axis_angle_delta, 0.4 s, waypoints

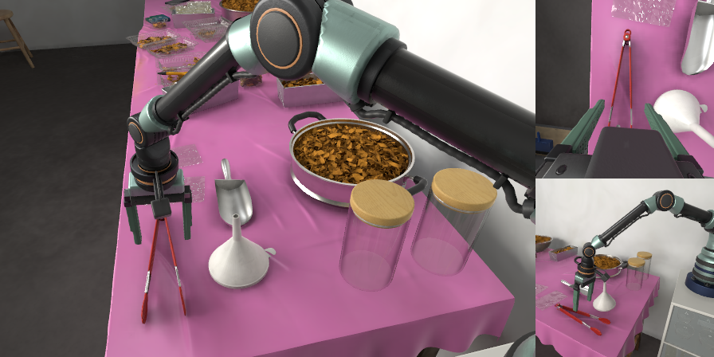R 458 339 85, 11 8 -99, -1 -100 -8, 73. Camera -61 269 582, 78 -18 -60, -23 -97 0

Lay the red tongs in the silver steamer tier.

position: 0.7 1.0 -6.2; rotation: 0.84 0.54 0.06 0.2
